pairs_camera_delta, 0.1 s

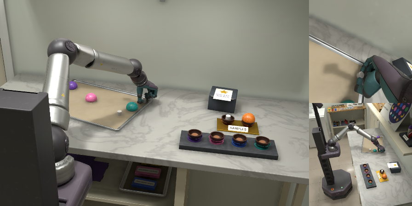R -45 -3 1704, -4 89 44, 57 -34 74, 9, tips 17 29 106, 18 62 107, 7 43 73, -10 40 65, -21 39 59. Base. Camera 763, 4 -89 -45

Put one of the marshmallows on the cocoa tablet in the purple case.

position x=+3 y=-11 z=-10 grip=-3 thumb thumb_x=+0 thumb_y=+2 thumb_z=+0 index index_x=+0 index_y=-2 index_z=+0 middle middle_x=+0 middle_y=+0 middle_z=-1 ring ring_x=+0 ring_y=+1 ring_z=-1 little little_x=+0 little_y=+0 little_z=-1 | base forward=+0 left=+0 turn_left=+0.0
